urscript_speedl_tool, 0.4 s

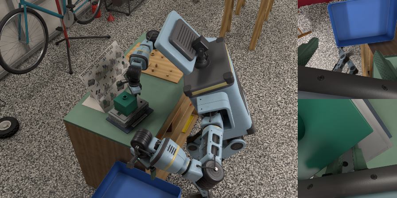R -141 1298 1308, -8 99 -9, -37 6 93, 19. L -62 1142 713, 0 100 0, -66 0 75, 110. Base. Camera 1399, -3 70 71, 100 4 0

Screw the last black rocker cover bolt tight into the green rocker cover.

speedl(in_tool([0.005, 0.006, 0.000, -0.01, 0.00, -2.06]), a=5) # right
rq_move(225) # right
speedl(in_tool([0.000, 0.000, 0.000, 0.00, 0.00, 0.00]), a=5) # left
rq_move(0) # left
set_base([0.000, 0.000, 0.000])
